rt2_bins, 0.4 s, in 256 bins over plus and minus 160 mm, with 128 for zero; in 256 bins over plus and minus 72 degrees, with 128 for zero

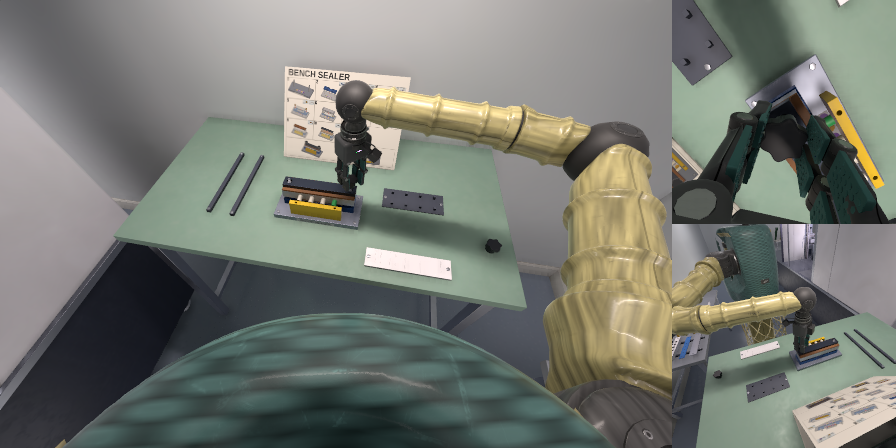R 689 -78 138, 0 0 -100, -45 89 0, 36. Base. Head -3 54. Camera 124 -5 696, 59 -3 -81, -5 -100 0

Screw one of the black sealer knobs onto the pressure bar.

0 128 128 124 128 128 128 187 128 128 128 128 128
